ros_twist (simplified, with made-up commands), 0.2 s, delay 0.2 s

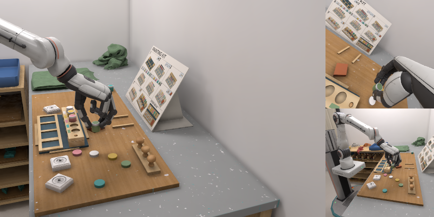R 658 -17 924, 1 0 -100, 98 18 1, 21, tips 21 43 176, 34 84 178, 9 87 177, -14 61 79, -32 59 72. Base. Camera 733 -1030 1416, 14 91 -40, 99 -14 4

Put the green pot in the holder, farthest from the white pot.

twist: {linear: {x: -0.144, y: 0.143, z: -0.045}, angular: {x: 0.02, y: -0.03, z: 0.05}}
gripper: {position: 0.006}
thumb: {thumb_x: 0.000, thumb_y: 0.000, thumb_z: 0.000}
index: {index_x: 0.000, index_y: 0.000, index_z: 0.000}
middle: {middle_x: 0.000, middle_y: 0.000, middle_z: 0.000}
ring: {ring_x: 0.000, ring_y: 0.000, ring_z: 0.000}
little: {little_x: 0.000, little_y: 0.000, little_z: 0.000}
cmd_vel: {linear: {x: 0.000, y: 0.000}, angular: {z: 0.00}}
